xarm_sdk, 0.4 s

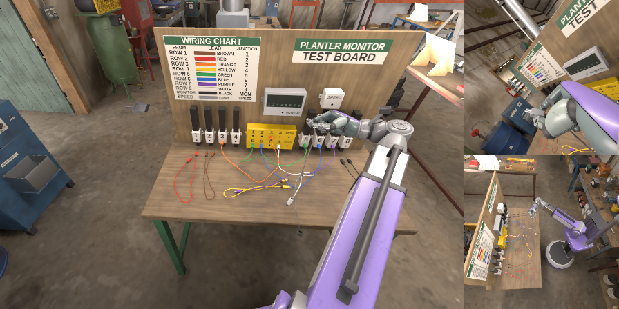R 544 -213 1307, 0 99 -14, 100 -1 -2, 0, tips 17 40 121, 16 63 122, 7 32 70, -7 29 64, -17 31 57. Base. Camera 38 154 1692, 73 -14 -67, -19 -98 0
arm.set_servo_cartesian([544.0, -213.3, 1306.5, -171.1, -82.0, 80.9])
arm.set_gripper_position(0)
arm.move_thumb(16.7, 39.8, 121.0)
arm.move_index(15.6, 63.0, 122.3)
arm.move_middle(6.8, 32.2, 70.2)
arm.move_ring(-7.5, 28.9, 64.3)
arm.move_little(-16.8, 30.7, 56.8)
base.move(0.0, 0.0, 0.0)

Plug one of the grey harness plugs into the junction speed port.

arm.set_servo_cartesian([548.5, -208.3, 1426.0, -32.0, -87.6, -58.0])
arm.set_gripper_position(4)
arm.move_thumb(20.7, 70.8, 101.9)
arm.move_index(22.6, 27.0, 106.3)
arm.move_middle(6.7, 32.1, 70.7)
arm.move_ring(-7.8, 29.2, 62.8)
arm.move_little(-16.1, 30.3, 58.4)
base.move(-0.1, 0.0, 0.0)
